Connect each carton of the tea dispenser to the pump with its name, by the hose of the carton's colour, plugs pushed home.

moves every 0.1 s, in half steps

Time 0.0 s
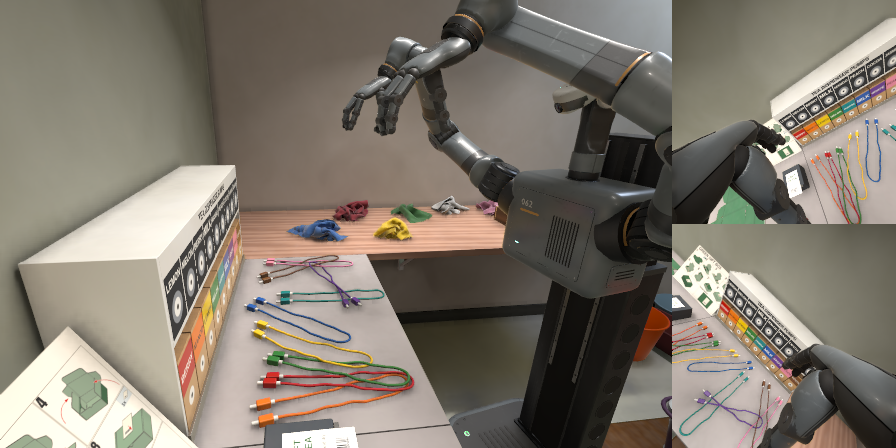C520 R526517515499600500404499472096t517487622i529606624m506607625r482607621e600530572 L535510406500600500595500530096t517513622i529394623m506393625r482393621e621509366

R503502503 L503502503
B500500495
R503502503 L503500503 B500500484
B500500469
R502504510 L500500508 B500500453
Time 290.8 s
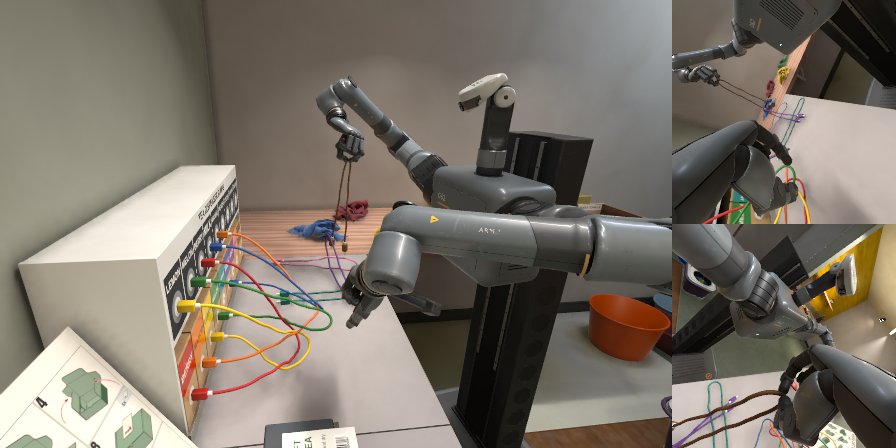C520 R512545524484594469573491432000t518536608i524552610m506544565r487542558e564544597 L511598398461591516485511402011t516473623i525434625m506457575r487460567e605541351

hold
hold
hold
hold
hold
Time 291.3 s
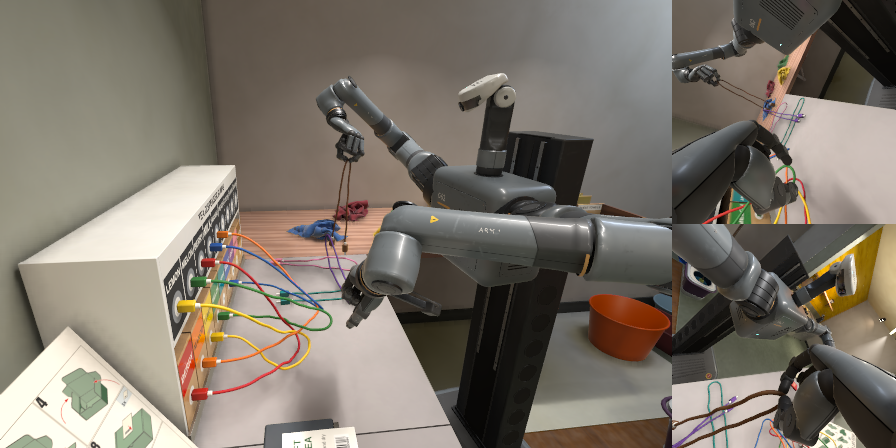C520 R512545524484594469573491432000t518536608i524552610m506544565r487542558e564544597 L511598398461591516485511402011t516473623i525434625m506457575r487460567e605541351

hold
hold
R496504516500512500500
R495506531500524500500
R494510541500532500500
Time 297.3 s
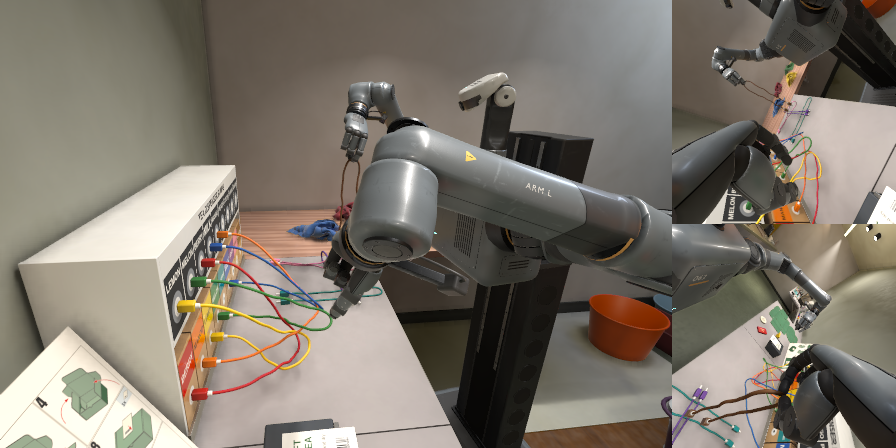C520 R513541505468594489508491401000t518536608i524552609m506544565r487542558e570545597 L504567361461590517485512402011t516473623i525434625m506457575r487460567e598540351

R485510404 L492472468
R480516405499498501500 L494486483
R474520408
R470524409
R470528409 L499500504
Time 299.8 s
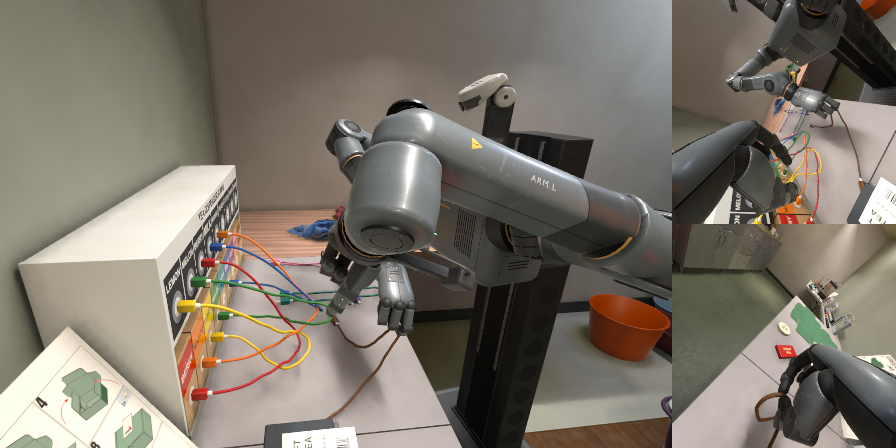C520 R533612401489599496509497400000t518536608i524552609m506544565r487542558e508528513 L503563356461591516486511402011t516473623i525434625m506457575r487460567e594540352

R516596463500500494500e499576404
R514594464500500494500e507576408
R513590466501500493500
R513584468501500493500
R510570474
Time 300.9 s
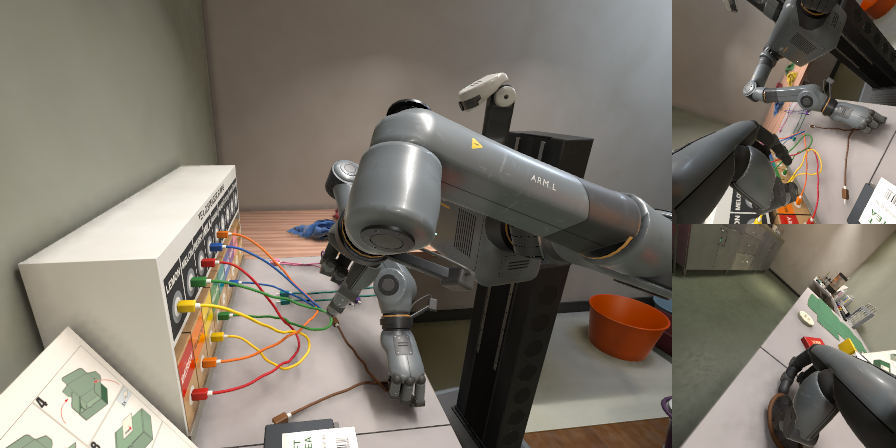C520 R538640389496600498509499400000t518536608i524552609m506544565r487542558e507554495 L503563356461591516486512402011t516473623i525434625m506457575r487460567e594540352

hold
R500502506
R502502507
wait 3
Rt500503499i500498498m500500501r500500501
Rt500496500i501506499m500500504r500499504
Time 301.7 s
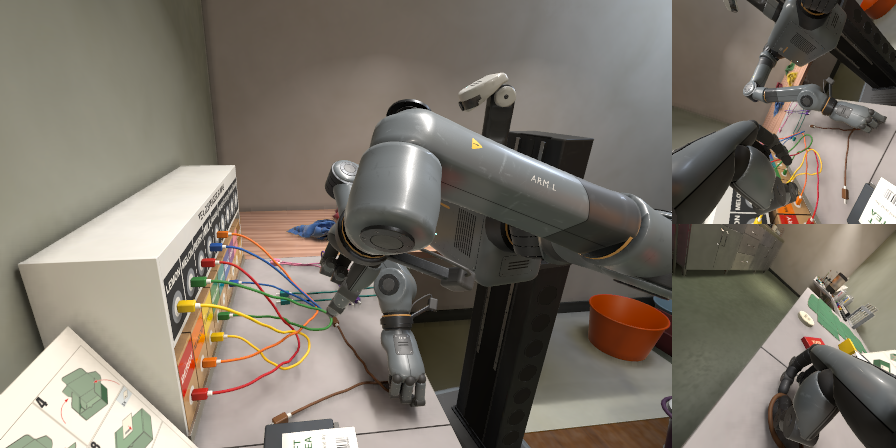C520 R538640389496600498509499400000t517536608i524553609m506544566r487542558e507554495 L503563356461591516486512402011t516473623i525434625m506457575r487460567e594540352

Rt500489501i502514500m500499507r500499505
Rt500487501i501516500m500499508r500499506
Rt500490500m500500506r500499505
hold
hold
Rr500500501
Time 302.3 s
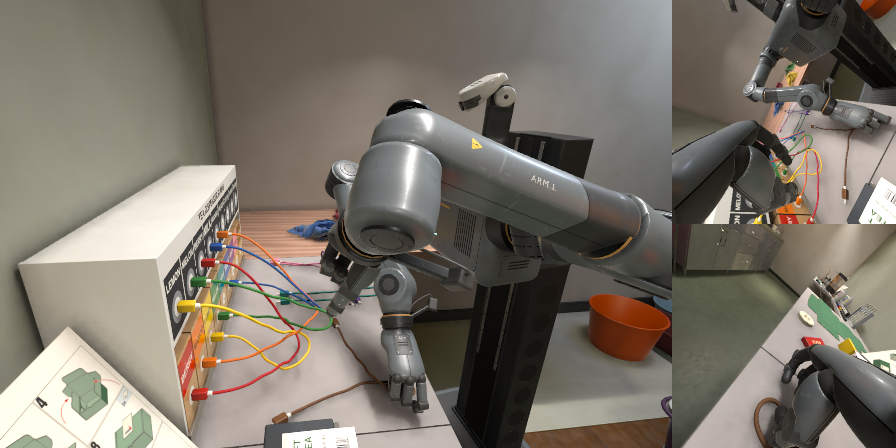C520 R538640389496600498509499400018t517522608i526570609m506544575r487540567e507554495 L503563356461591516486511402011t516473623i525434625m506457575r487460567e594540352

hold
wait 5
R499492504
R499472504
R500456503e522454468
R502448504e523446469
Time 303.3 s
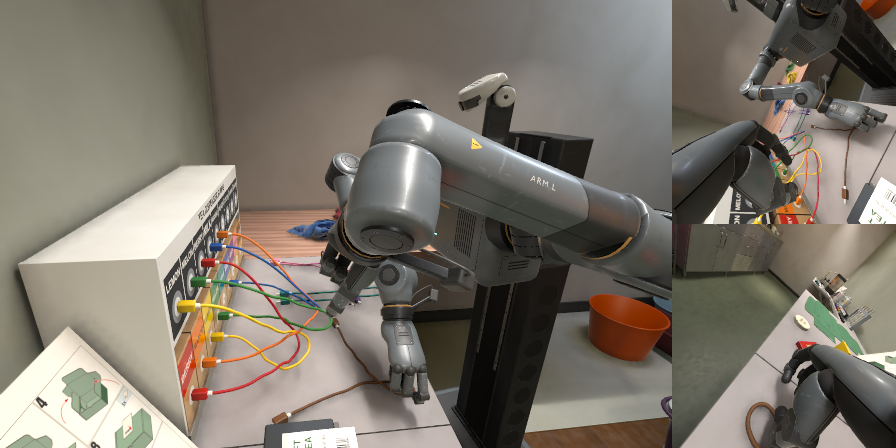C520 R538633389496600498509499400018t517522608i526570609m506544575r487540567e507549496 L503563356461591516486512402011t516473623i525434625m506457575r487460567e594540352

R502450504e523450472
R499458504e523458472
R499474504
R500488503
hold
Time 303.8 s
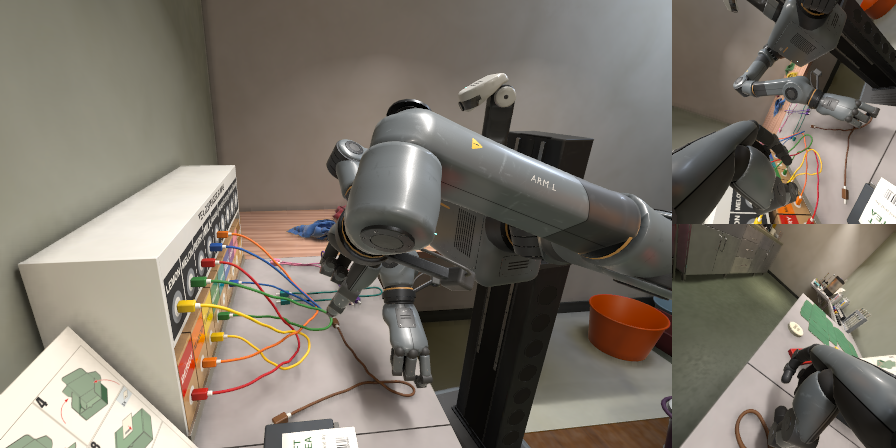C520 R538625389496600498509499400018t517522608i526570609m506544575r487540567e509540497 L503563356461591516486512402011t516473623i525434625m506457575r487460567e594540352

R499502504
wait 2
R509492528504494498500t500505500i500495500
R520478552510486498500
R524464571513478498500i500495500
R524458585514474499500
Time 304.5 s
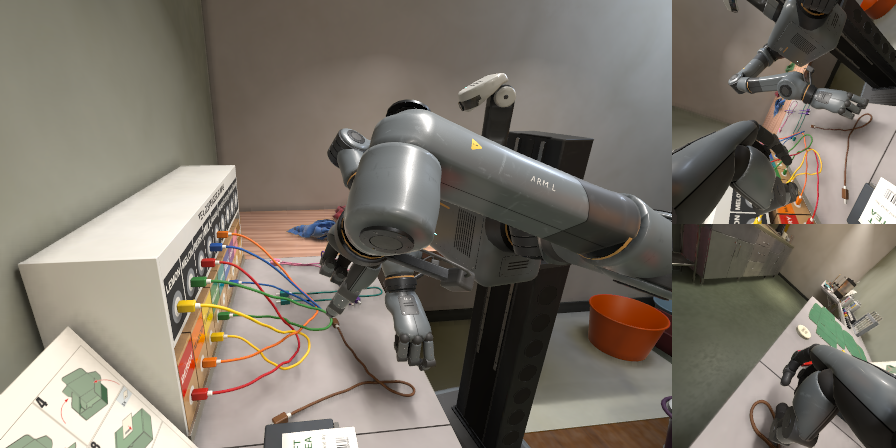C520 R541622396497600503516503401012t517526608i526566609m506544575r487540567e510532501 L503563356461591516486512402011t516473623i525434625m506457575r487460567e594540352

R519454594514472499500t500501500
R512452599513470498500
R505454600511468497500t500499499i500497499m500500499r500500499
R497458603510468498500t500500499i500499500m500500499r500500499e489504556
R488466607508466497500i500498499e489514558
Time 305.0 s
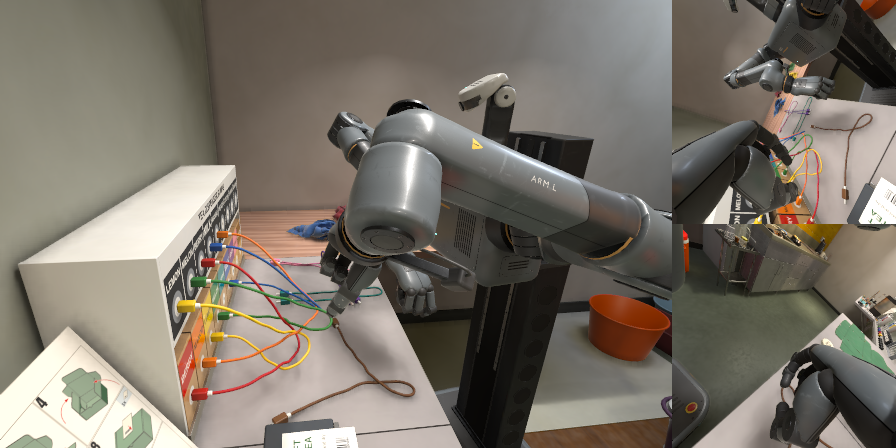C520 R544608423496599512544513411009t517527607i525563609m506544574r487540566e509524522 L503563356461591516486512402011t516473623i525434625m506457575r487460567e594540352

R481474608507466496500t500502500i500501500m500500501r500500501e488524560
R473484609506466497500m500500501r500500501e491532557
R463494607506464497500e495532555
R456504603504464496500e499532548
R451512602501466496500e503530544
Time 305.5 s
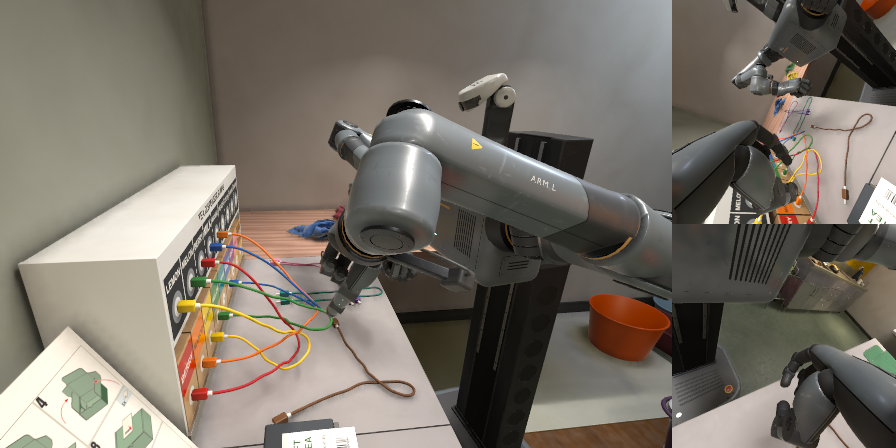C520 R537604450493599514569515430008t517529607i525563609m506544575r487540567e509532549 L503563356461591516486512402011t516473623i525434625m506457575r487460567e594541352

R447518601501468496500e506526541
R446520600501468496500e507524534
R446520600498470496500e513518534
R447520601498472496500e515512531
R448518602498474496500
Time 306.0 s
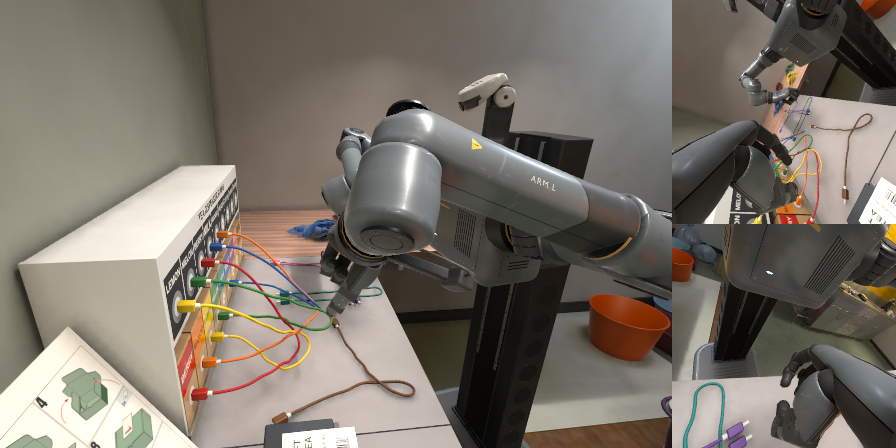C520 R525608473493599511585511449008t517529607i525563609m506544575r487540567e518538569 L503563356461591516486512402011t516473623i525434625m506457575r487460567e594540352

R450518604500474497500
R450518604500474497500
R450518604498476496500
R450516604497476497500e518500516
R451516605497476497500e516498512
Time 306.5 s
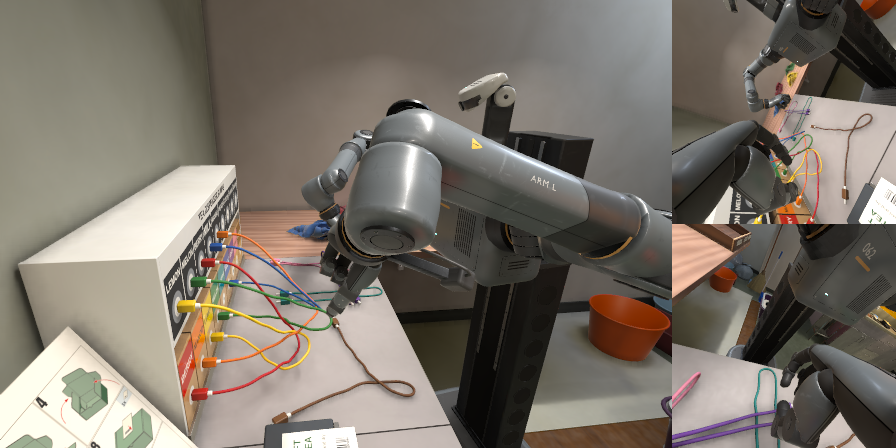C520 R513612500495600507595507469008t517529607i525563609m506544575r487540567e529541581 L503563356461591516486512402011t516473623i525434625m506457575r487460567e594540352

R453516604497478497500e515500511
R454518605498480496500e512502508
R453518604498478496500
R453522604496476496500
R455528601496472496500
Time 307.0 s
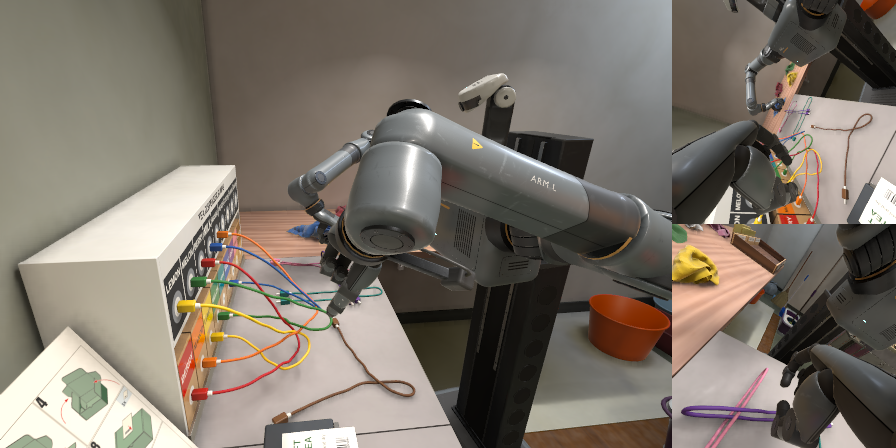C520 R500616529497600502600503491008t517529607i525563609m506544575r487540567e536542586 L503563356461591516486512402011t516473623i525434625m506457575r487460567e594541352

R459534593496470496500
R470540570497478497500
R480542547500490497500
R490532526
R495516512
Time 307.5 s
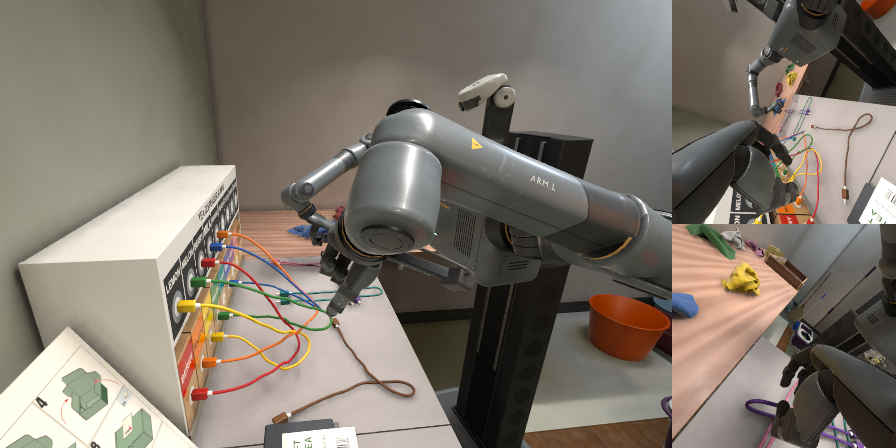C520 R494624544501600499600500507008t517529607i525563609m506544575r487540567e535545587 L503563356461591516486511402011t516473623i525434625m506457575r487460567e594541352

hold
R497504503
hold
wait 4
R497504500
hold
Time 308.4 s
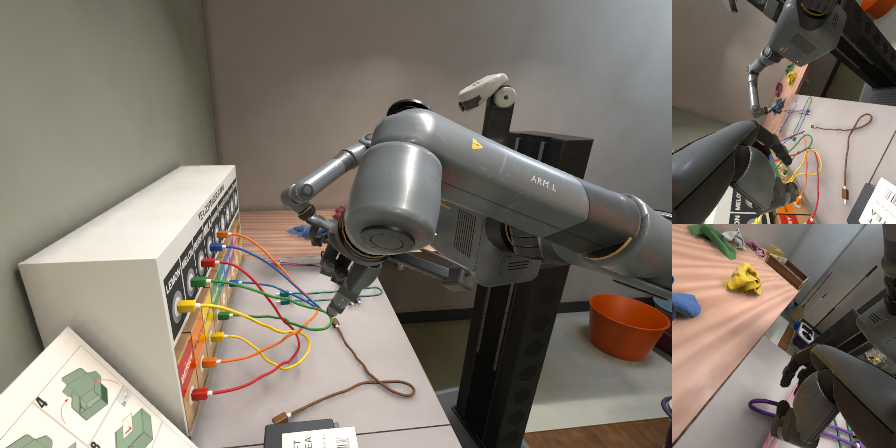C520 R493625545500600499600500507008t517529607i525563609m506544575r487540567e535545587 L503563356461591516486511402011t516473623i525434625m506457575r487460567e594541352

R497504500
hold
hold
R500522500
R499540499
R499544499
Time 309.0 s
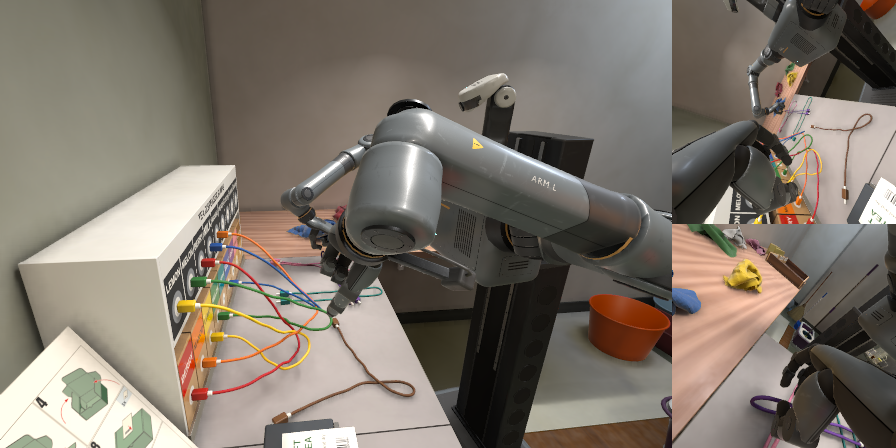C520 R493628544500600499600500507008t517529607i525563609m506544575r487540567e534546586 L503563356461591516486511402011t516473623i525434625m506457575r487460567e594541352

R499536499
R499528501
R499522501501500499500
R499516501
hold
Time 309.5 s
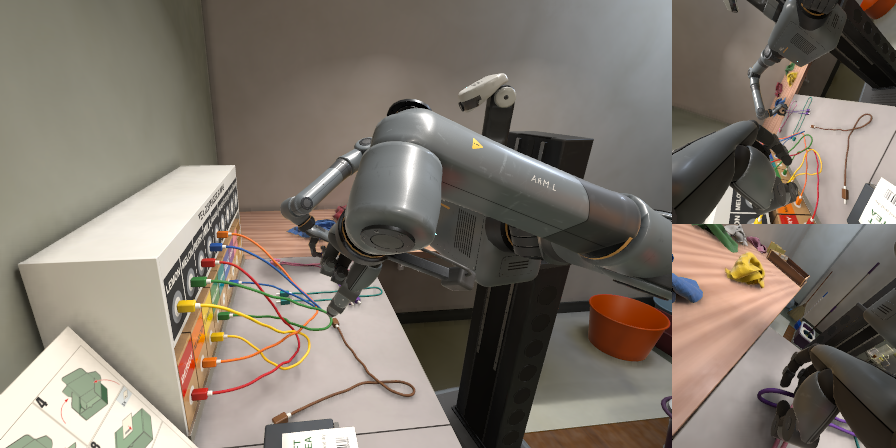C520 R493635544501600500600499507008t517529607i525563609m506544575r487540567e531549585 L503563356461591516486511402011t516473623i525434625m506457575r487460567e594541352

hold
hold
hold
Rt500504500i500495500
hold
Ri500495500
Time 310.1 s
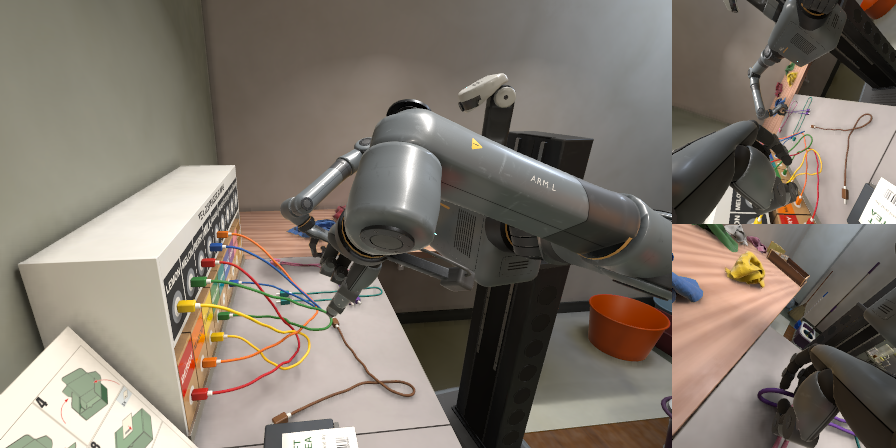C520 R493635544501600500600499507003t517532607i525559609m506544575r487540567e531549585 L503563356461591516486512402011t516473623i525434625m506457575r487460567e594541352

Rt500502500i500495500
Rt500502500i500495500
Rt500502500i500495500
Rt500503500i500495500
Rt500504500i500495500
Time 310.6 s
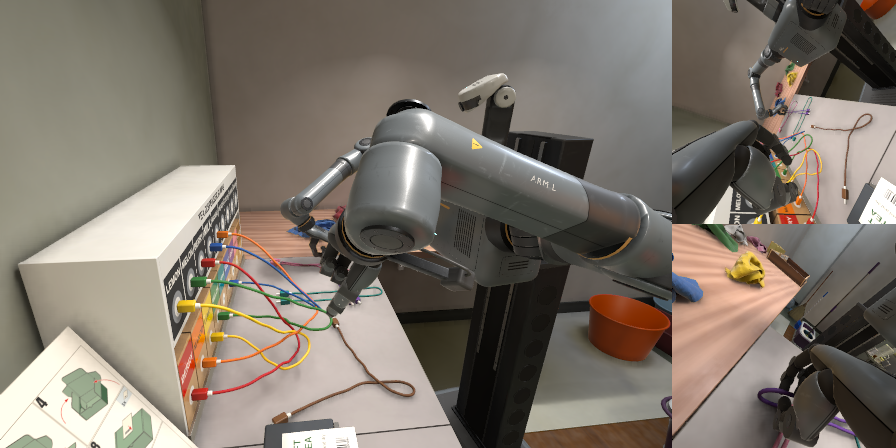C520 R493635544501600500600499507000t518535607i524552609m506544575r487540567e531549585 L503563356461591516486512402011t516473623i525434625m506457575r487460567e594541352

Rt500504500i500495499
Rt500504500i500495499
Rt500501499i500499499
Rt500503498i500496497m500500498r500500499
Rt500505497i499495496m500500497r500500497
Rt500505498m500500497
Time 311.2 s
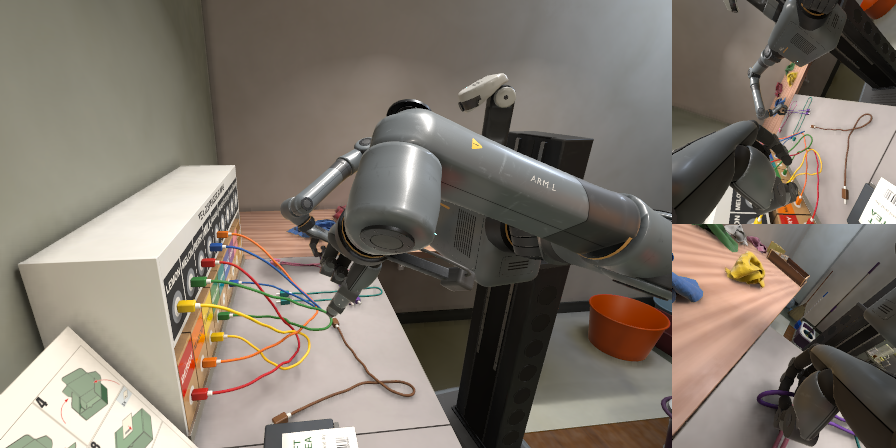C520 R493635544501600500600499507000t518537607i524550609m506544573r487540565e531549585 L503563356461591516486512402011t516473623i525434625m506457575r487460567e594541352

Rm500500497r500500497
Rm500500497r500500497
Rm500500497r500500497
Rm500500497r500500497
Rm500500497r500500497
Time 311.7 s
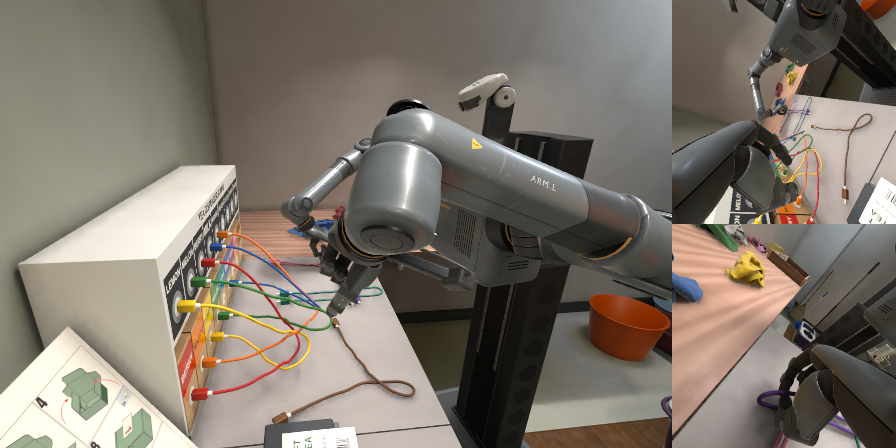C520 R493635544501600500600499507000t517537607i524550609m506544568r487540560e531549585 L503563356461591516486512402011t516473623i525434625m506457575r487460567e594541352

Rm500500497r500501498
hold
Rm500501498r500501499
Rr500501499
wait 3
R501486496
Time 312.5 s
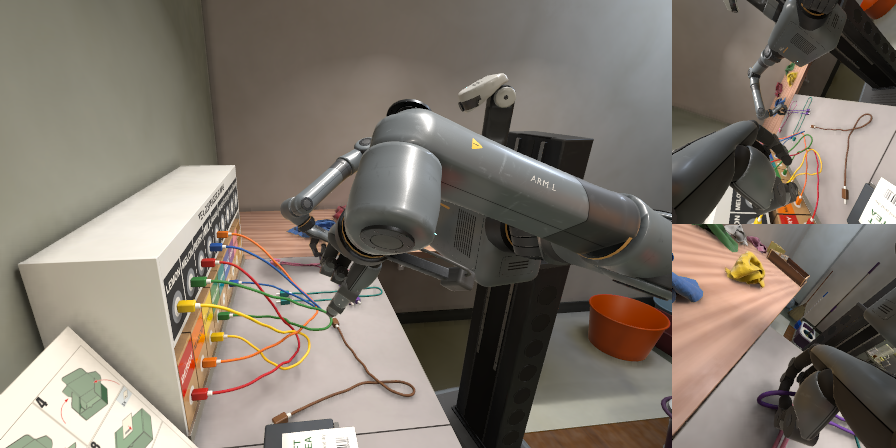C520 R493634544501600500600499507000t517537607i524550609m506545565r487542558e531549585 L503563356461591516486512402011t516473623i525434625m506457575r487460567e594541352

R503466491
R505444486e507472498
R506430481500500500500e510466498
R508414477
R509404473
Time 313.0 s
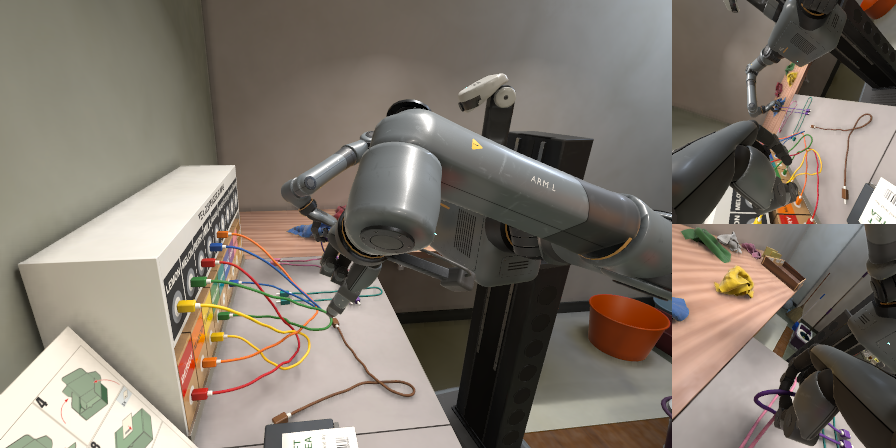C520 R495615539500600500600500507000t517537607i524550608m506545565r487542558e535543586 L503563356461591516486512402011t516473623i525434625m506457575r487460567e594541352

R509400470
R509402470
R506406479499504499500
R502414489499510499500
R499434499499522499500
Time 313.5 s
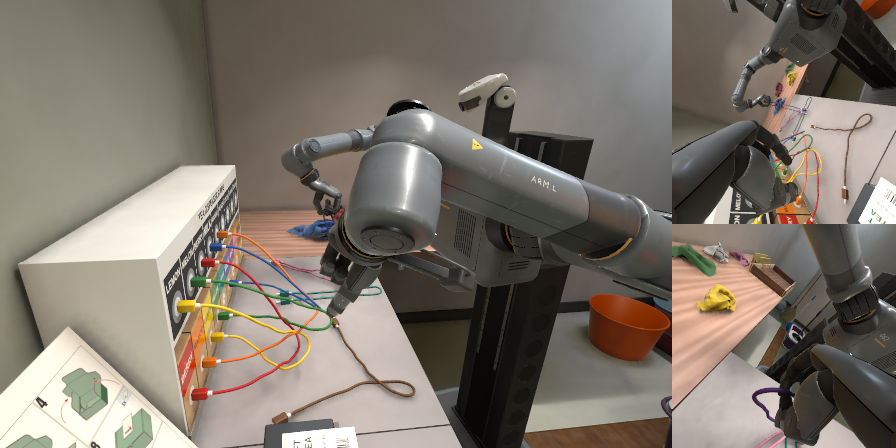C520 R498592533500600500600500504000t517538607i524550608m506545565r487542558e539538587 L503563356461591516486512402011t516473623i525434625m506457575r487460567e594541352

R495454506500532500500
R492462512501538499500
R492462514500538497500
R491462516499538499500
R491462519500538500500
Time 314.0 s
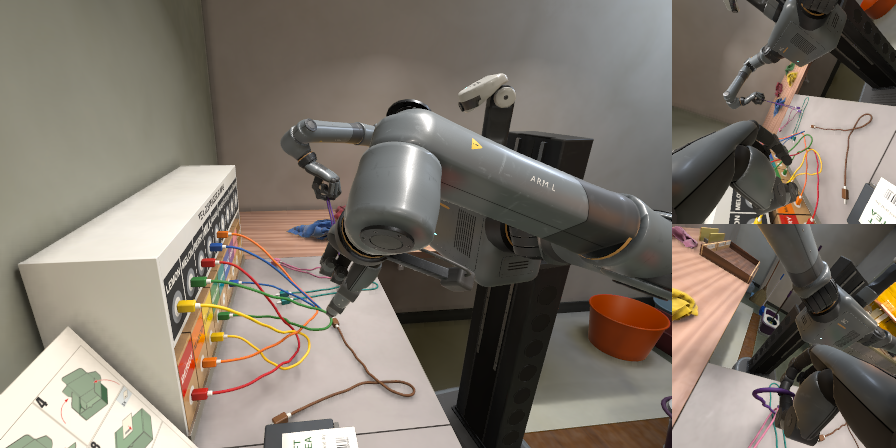C520 R497579535501600500596499471000t517538607i524550608m506545565r487542558e544536589 L503563356461591516486512402011t516473623i525434625m506457575r487460567e594541352

R489462520500538500500
R489464520500538500500
R489466520500538500500
R490464523499536501500
R488460530493534504500
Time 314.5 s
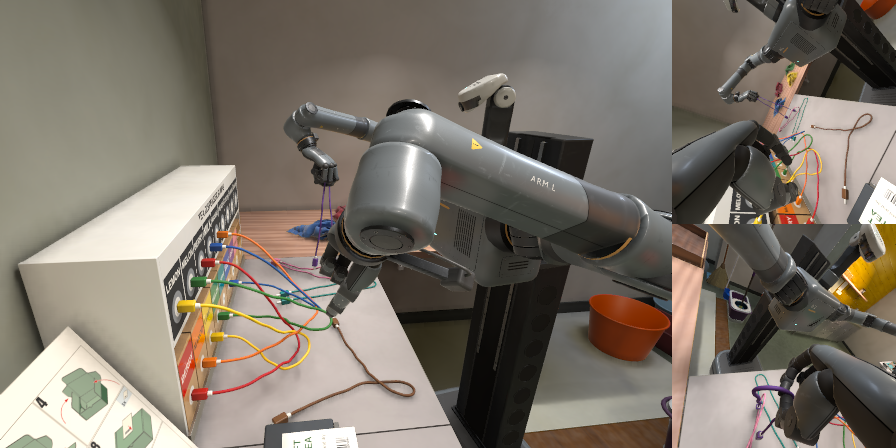C520 R494567541499600500578500437000t517538607i524550608m506545565r487542558e550535591 L503563356461591516486512402011t516473623i525434625m506457575r487460567e594541352

R489458536486532509500
R487456540481528512500
R487456546479526513500
R486458547478526515500
R486458547478526515500
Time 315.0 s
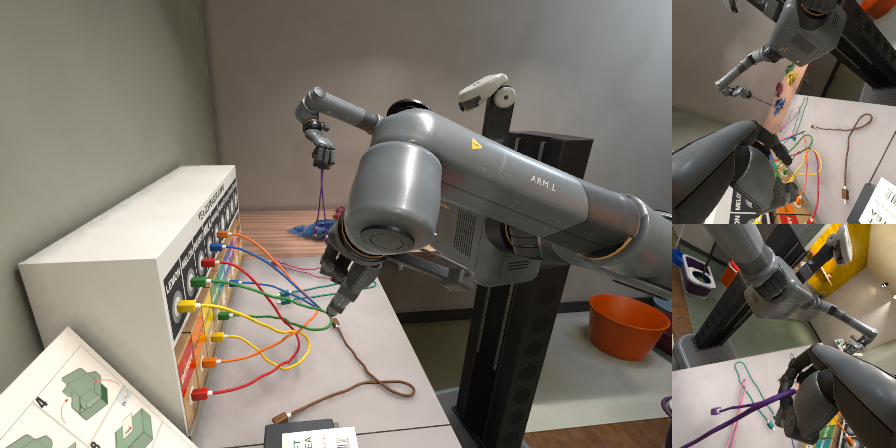C520 R491555551485597483559495419000t517539606i524548608m506545565r487542558e560536594 L503563356461591516486512402011t516473623i525434625m506457575r487460567e594541352

R486462544481524515500
R489468539483520512500
R492482523490512507500
hold
hold
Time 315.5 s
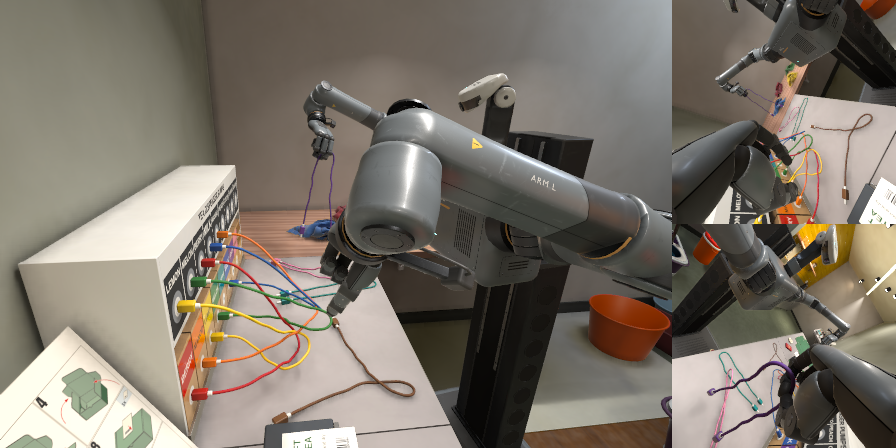C520 R489549557476594476549491414000t517539606i524548608m506545565r487542558e565536595 L503563356461591516485511402011t516473623i525434625m506457575r487460567e594541352

R497504503
hold
hold
hold
hold
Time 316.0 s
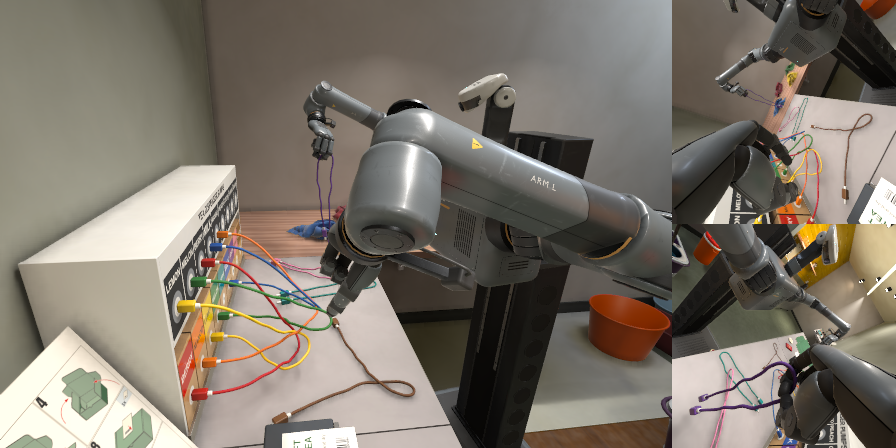C520 R489549557476594476550491414000t516539607i524548608m506545565r487542558e565536595 L503563356461591516486511402011t516473623i525434625m506457575r487460567e594541352

R494504503
hold
hold
hold
hold
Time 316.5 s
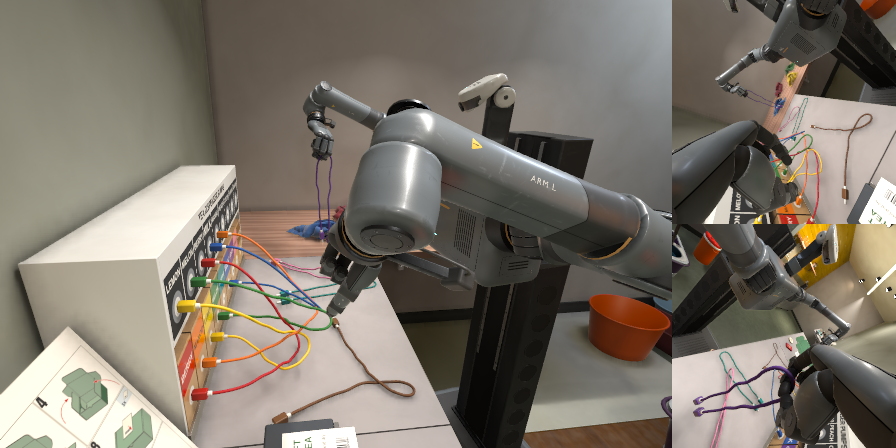C520 R489549557476594476549491414000t516539607i524548608m506545565r487542558e565536595 L503563356461591516486511402011t516473623i525434625m506457575r487460567e594541352

hold
R497502503
hold
hold
hold
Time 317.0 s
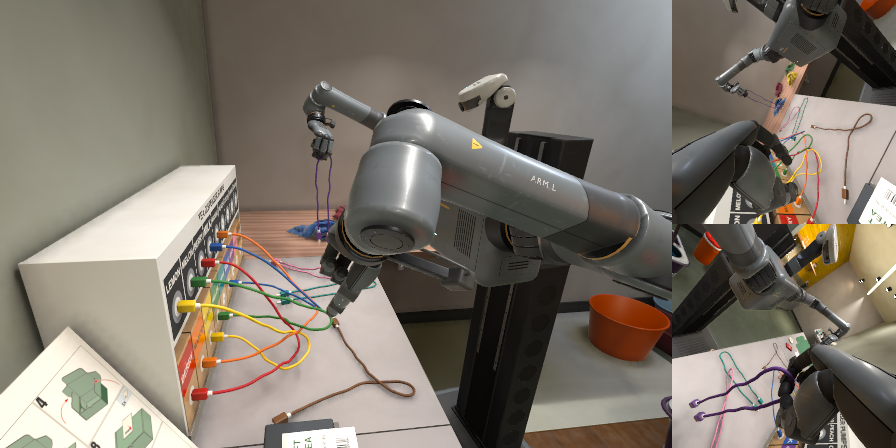C520 R489549557476594476550491414000t516539607i524548608m506545565r487542558e565536595 L503563356461591516486511402011t516473623i525434625m506457575r487460567e594541352

hold
hold
hold
hold
hold
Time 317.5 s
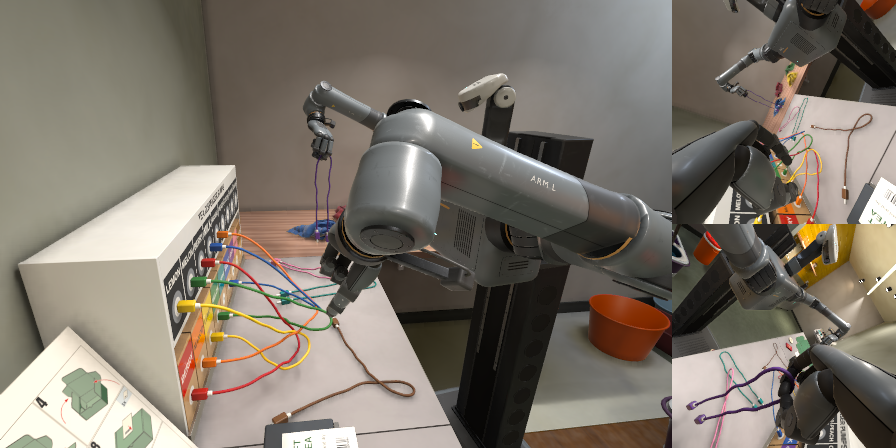C520 R489549557476594476550491414000t516539607i524548608m506545565r487542558e565536595 L503563356461591516486511402011t516473623i525434625m506457575r487460567e594541352

hold
hold
hold
hold
hold
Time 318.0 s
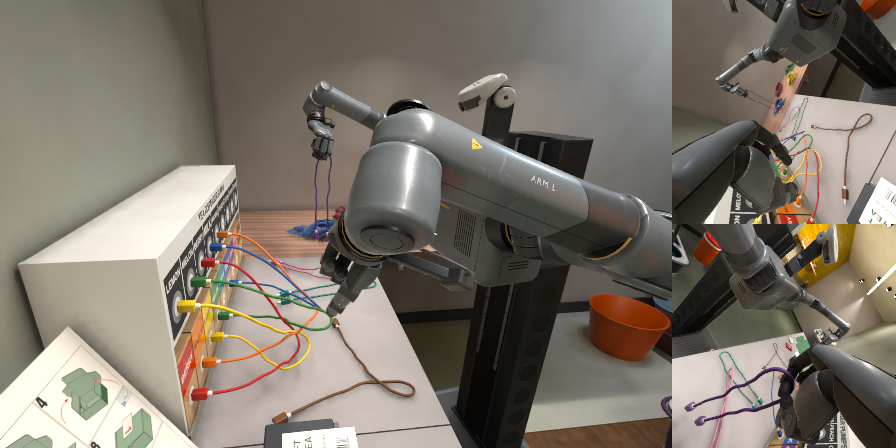C520 R489549557476594476550491414000t516539607i524548608m506545565r487542558e565536595 L503563356461591516486512402011t516473623i525434625m506457575r487460567e594541352

hold
hold
hold
hold
hold
hold
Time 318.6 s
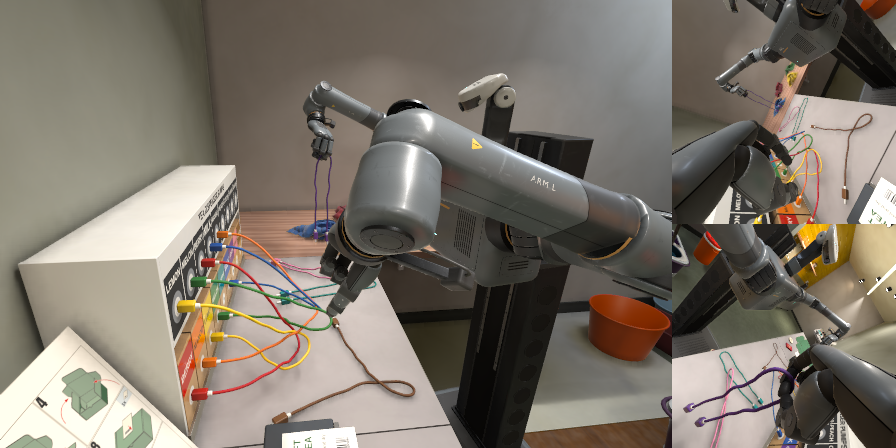C520 R489549557476594476550491414000t516539607i524548608m506545565r487542558e565536595 L503563356461591516486512402011t516473623i525434625m506457575r487460567e594541352

R496502502 L500502503
R493502499 L501502499 B500500498
R490502496 L500502497 B499500495
R488502495500498500500 L500502497 B497500491
R487502496 L500502497499498499500 B496500487
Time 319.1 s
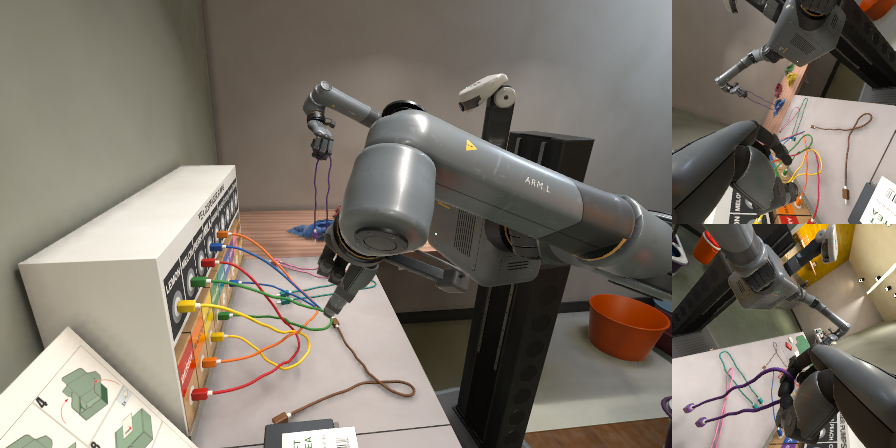C520 R489549557476594477549491413000t516539607i524548608m506545565r487542558e565536595 L502563356461591517484512402011t516473623i525434625m506457575r487460567e593541352

R484502493500496500500 L503500494 B496500485
R478502488 L505500488500496500500 B495500483
R472504480499496499500 L508502483500494500500 B494500481
R469502474497494500500 L513502477500494500500 B494500479
R468502473499492501500 L518500475500494500500 B494500478
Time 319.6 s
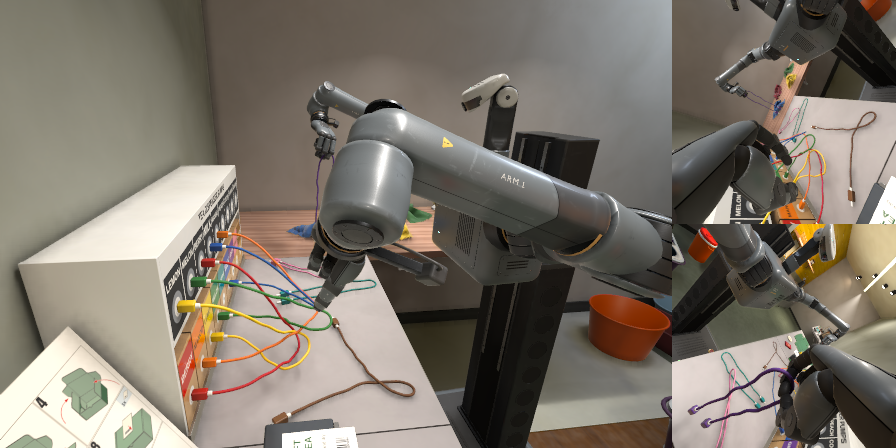C520 R491549561475594477547490412000t516539607i524548608m506545565r487542558e569535597 L499563359462591518482511402011t516473623i525434625m506457575r487460567e590541354

R465504470500492500500 L517500472500492500500 B494500478
R462504467500492500500 L519502471500492500500 B493500477
R459502465500492500500 L522502468500492500500 B493500477
R462502465500492500500e453484483 L523502469499492499500 B493500477
R462502465500492500500e454484482 L523500469497490500500 B494500478
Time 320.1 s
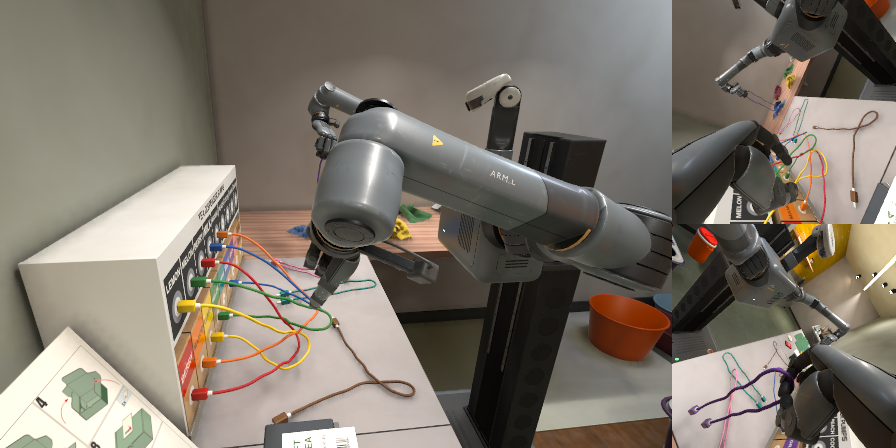C520 R492549562476594477546490412000t516539607i524548608m506545565r487542558e571534599 L498563361462591518481511402011t516473623i525434625m506457575r487460567e588540356

R462502465500492503500 L523502469500490500500 B494500479
R462504467500492500500 L523502469500492500500 B494500480
R466502469500492500500 L522502471500494500500 B494500482
R469502471500492500500 L522500474500494500500 B495500484
R471502473499494501500 L523500475500492500500 B496500487
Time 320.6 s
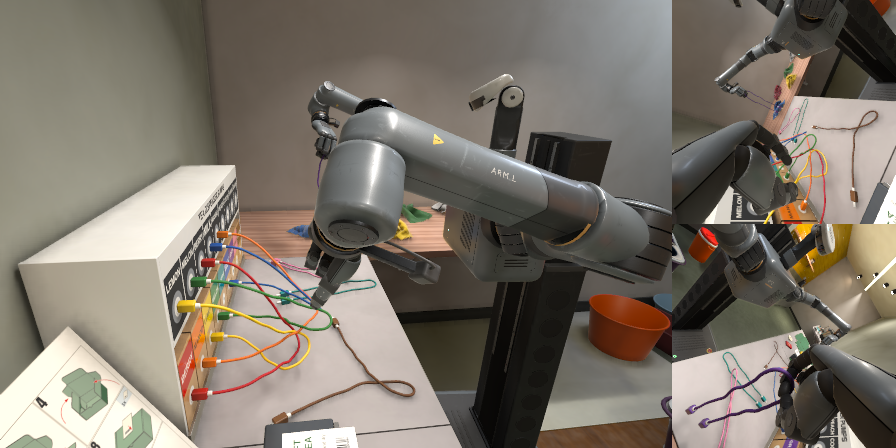C520 R491549562475594477546491412000t516539607i524548608m506545565r487542558e571532598 L498563360461591518481511402011t516473623i525434625m506457575r487460567e589538357

R474502475499494501500 L520502478499494499500 B497500490
R479504478500494500500 L516502482499496499500 B498500493
R485504484 L514500485500496500500 B499500495
R488504489500498500500 L512500490500496500500
R491502492500498500500 L511502494
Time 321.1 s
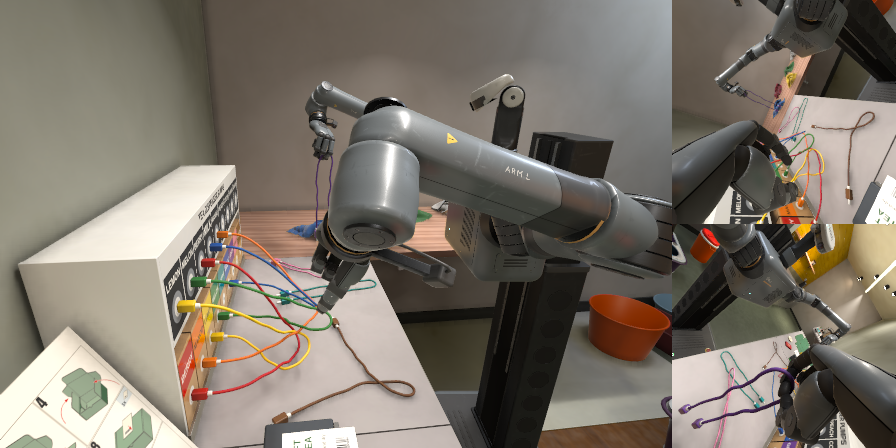C520 R490549559475594477548491413000t516539607i524548608m506545565r487542558e570532597 L500563357461591517483511402011t516473623i525434625m506457575r487460567e591537358

R493502496500498500500 L510502495500498500500
R494502497500498500500 L507502498
hold
hold
hold
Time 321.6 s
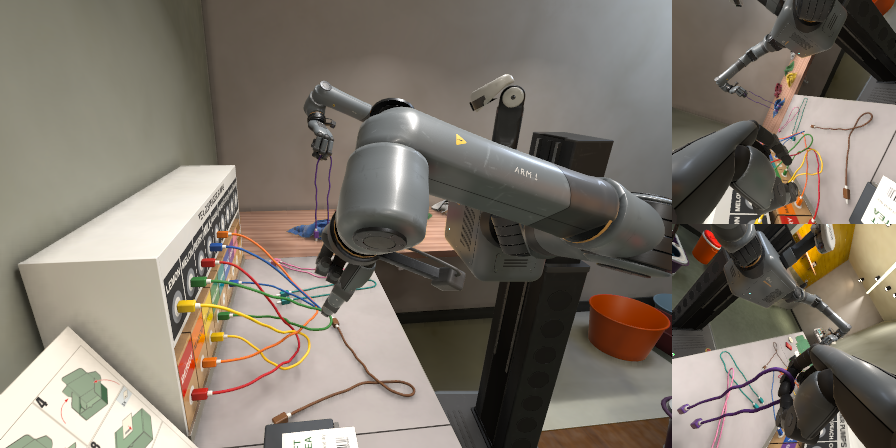C520 R489549558476594476549491413000t516539607i524548608m506545565r487542558e568532597 L502563356461591517484511402011t516473623i525434625m506457575r487460567e593537358

R502502504 L502500504
hold
L502502504
L502502504
hold
hold
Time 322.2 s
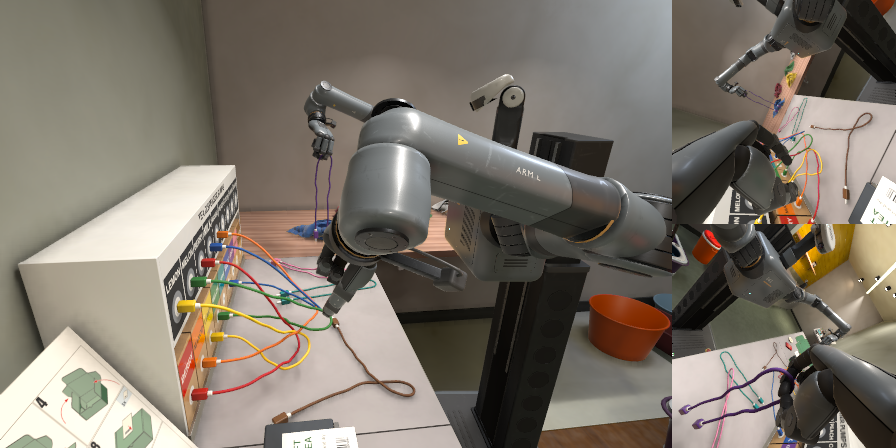C520 R489549558476594476549491413000t516539607i524548608m506545565r487542558e569532597 L502563356461591517484511402011t516473623i525434625m506457575r487460567e593537358

hold
hold
R506512511 L500498530
R513520521 L496496557
R524530530 L497494571
R529538533 L498494572
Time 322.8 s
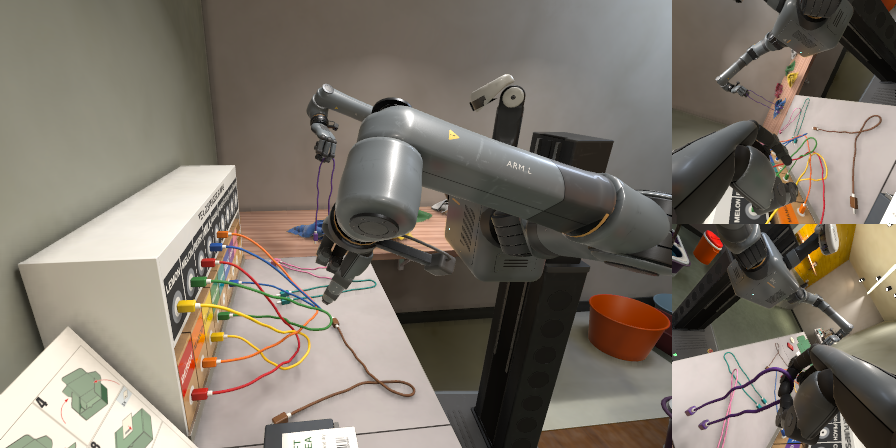C520 R492552561476594477549491413000t516539607i524548608m506545565r487542558e572533599 L501563365461591516484511402011t516473623i525434625m506457575r487460567e595536358

R535550516 L498494569
R535556494500502500500 L497496568
R532558472 L498498567
R527554459500504500500 L500496568
R527548451 L497494568
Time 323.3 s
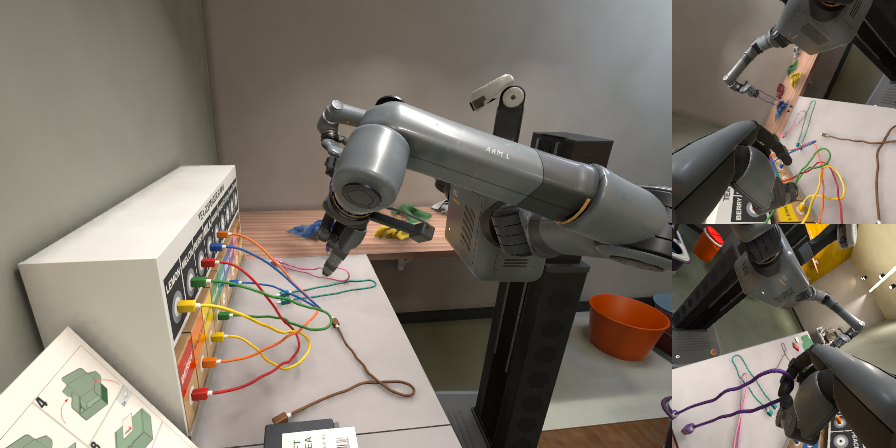C520 R500565559475594477548491413000t516539607i524548608m506545565r487542558e583535603 L501561381461591516484511402011t516473623i525434625m506457575r487460567e597535359

R528542447500502497500 L495496570
R528536444503500494500 L495496570
R528532441504498496500 L497498568
R529530440504498496500 L497498568
R530528438504498496500 L498496569
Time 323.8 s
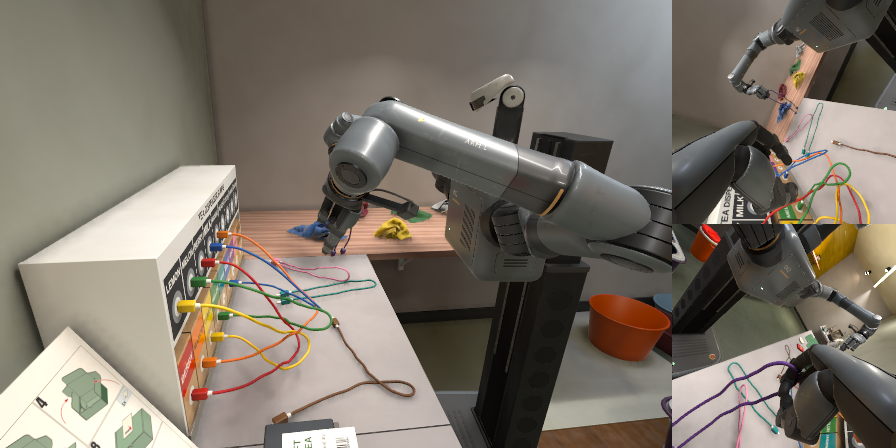C520 R509575541478596480547493412000t516539607i524548608m506545565r487542558e587536604 L500560400461591516484511402011t516473623i525434625m506457575r487460567e595535358

R530526438503498494500 L498496569
R529528440503498494500 L497496568
R529528440504498496500 L495496561
R529530440504498496500 L496498551
R528534441503498494500e454490487 L497500533
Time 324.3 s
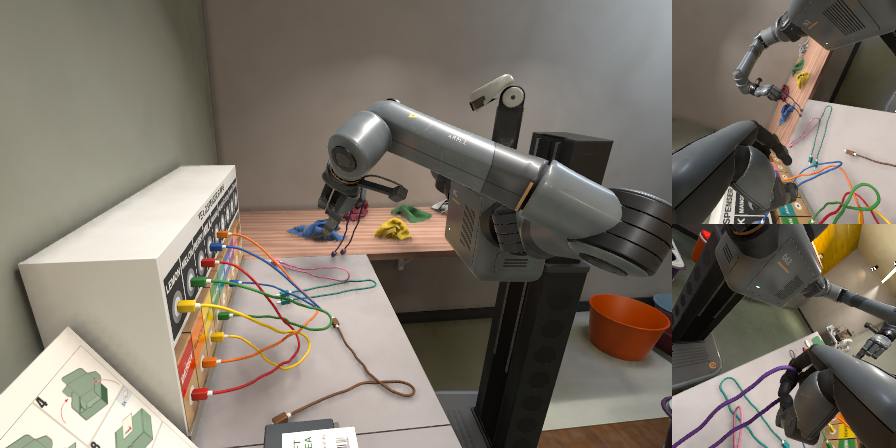C520 R517582524483597484548494412000t516539607i524548608m506545565r487542558e584536603 L499558416461591516484511402011t516473623i525434625m506457575r487460567e589536358

R526540445503498494500
R522548450504496496500 L499502504
R520556455504496496500
R516562463504496496500
R513566468504494496500
